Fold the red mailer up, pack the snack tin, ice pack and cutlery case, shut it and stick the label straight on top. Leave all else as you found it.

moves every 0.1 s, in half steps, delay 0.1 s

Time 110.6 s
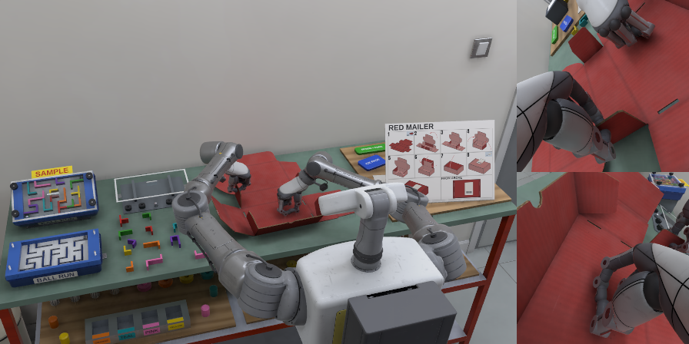C535 R534817644500600500401500486000t519545616i526554615m507549567r489546560e626770596 L486803657485597519409494460000t519455622i519441624m507452568r489454560e457747556

L515484448506500502500t501480489
L521492450506500502500t502480489
L523504448506500502500t501480489
L523516448506502502500t501480489
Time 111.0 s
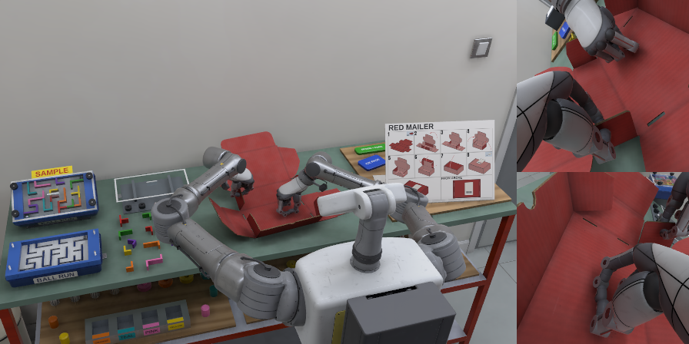C535 R533817643500600500401500486000t519545616i526554615m507549567r489546560e626771596 L489800647483596524409494458000t519455622i519441624m507452568r489454560e445746546

Rt501507499 L521528450504502501500t501480490
L517540455504500501500t501480490e475516472
R505524504 L515544463504500501500t501480490
R505518504 L508536479t501479490i504521487
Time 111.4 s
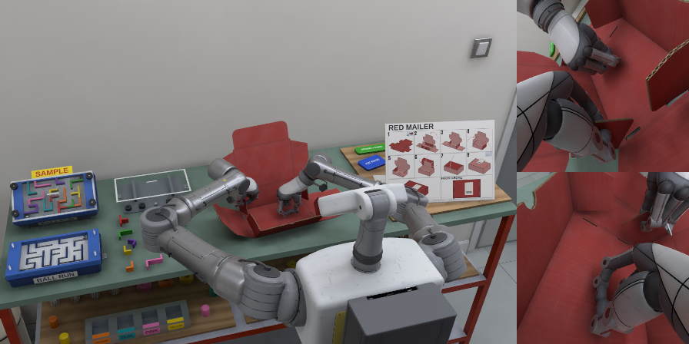C535 R533817643500600500401500486000t519545616i527554615m507549567r489546560e626771596 L493804637481594529409495458000t519456621i519442623m507452568r489454560e437748539

R499514502 L496522493t501479490
R481514494i499496499 L477514493t501479490i504520487
R462514487 L460512488t501479490
R451514484 L446512484t502479490
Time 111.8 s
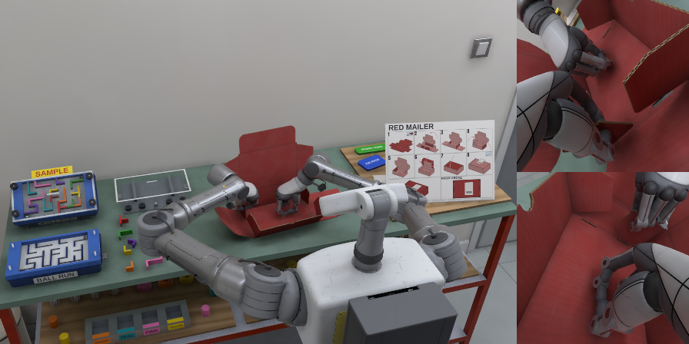C535 R531817643500600500401500486000t519545616i526554616m507549567r489546560e625770596 L492806635482594530409495459000t519456622i520442623m507452568r489454560e435749536

R449514481 L444512484t502479489
R450514479 L444510484t502479489
R450514479 L447510483t502479489
R451514482 L447510483t502479489
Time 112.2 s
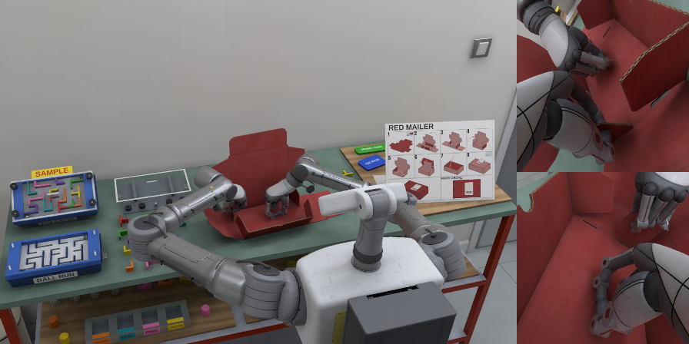C535 R521817640500600500401500486000t519545616i526554616m507549567r489546560e617771596 L481806632482594530409496459000t519456622i520442623m507452568r489454560e430748530

R457514483 L453510484t502479489
R476514489 L471508492t502479489
R492500493t501507497i499497498 Lt502479489
R499464496t499498501i498504502m500499504r500499503 Lt502479489
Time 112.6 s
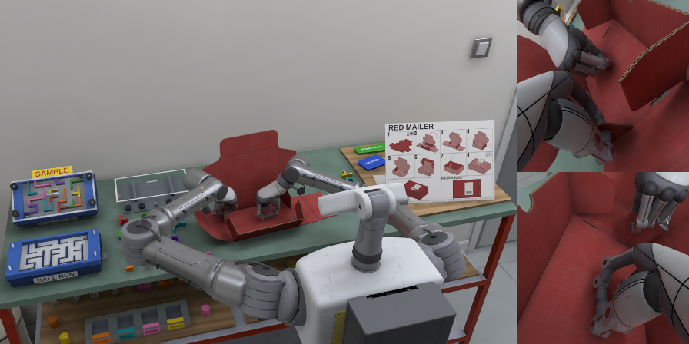C535 R514817637500600500401500486000t519545616i526554616m507549567r489546560e611770596 L474806629482594530409496459000t519456622i520442623m507452568r489454560e427748526

R501422498t497484504i496517506m500498508r500499507 Lt502479489
R501398496t495476505i495525507m500499507r501498509 L497506495t502479490i504520488
R509402492499498504500t497480505i496520505m500499508r501498508e513452512 Lt502479490
R536420492497496512500t498491502i497509502m500500506r500499505 Lt501479490
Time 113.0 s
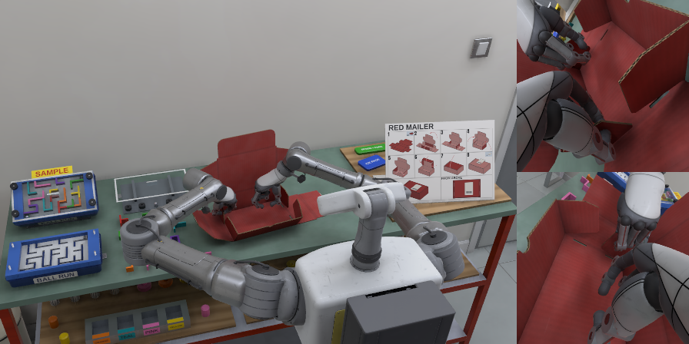C535 R513801636499600500401499486016t516528621i523574623m507547575r489544568e612764598 L473806629482594530409495459000t519456621i520442623m507452568r489454560e427747525

R562442493494492519500t500499501i498501501 Lt501479489
R583468495494490527500t500502500i498498500r500500501 Lt501479489
R593486496493488531500t500502500i498498500 Lt501479489
R595496494491486531500t500502500i498498500 Lt501479489
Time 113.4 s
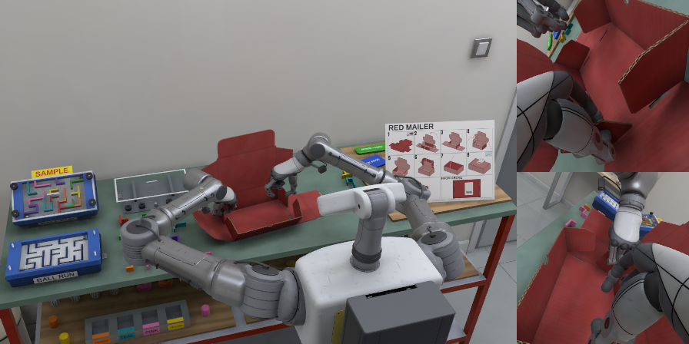C535 R527790635483599497403483480022t515524622i520577624m507547580r489544571e627763598 L473806629482594529409495459000t519456622i519442623m507452568r489454560e427747525

R595498494489486530500t500502500 Lt501479489
R593498496491488533500i499498500 Lt501479489
R580498496492490529500t500502500 Lt501479489
R547500497494494515500 Lt501479489
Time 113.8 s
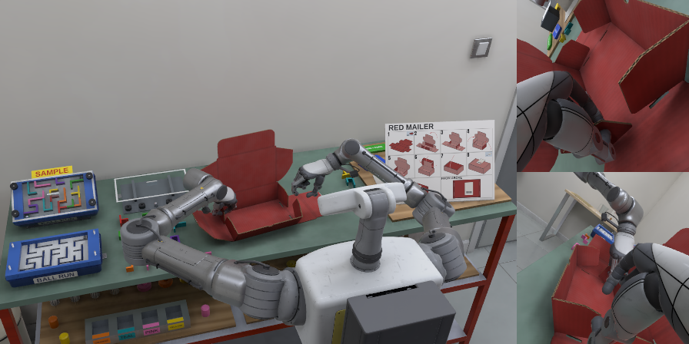C535 R546789634461592489412460473019t516526622i518575624m507547580r489544572e646773592 L473806629482594529409495459000t519456622i519442623m507452568r489454560e427747525

R515500498 Lt501479489
Lt501479489
Rt500501500i499499500 Lt501479489
Lt501479489
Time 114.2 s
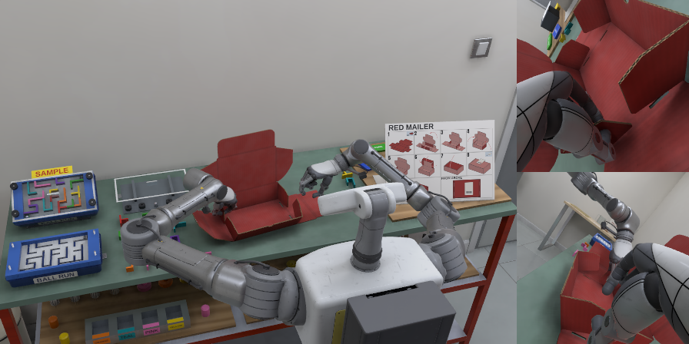C535 R549789633458590486415456472018t516527622i518575624m507547580r489544572e650775589 L473806629482594529409495459000t519456621i519442623m507452568r489454560e427747525

Ri500499500 Lt501479489
R502500499 Lt501479489
Lt501479489
Lt501479489
R501498498 Lt501479489
Lt501479489
Lt501479489
Rt501505501i499507502m499500503 Lt501479489
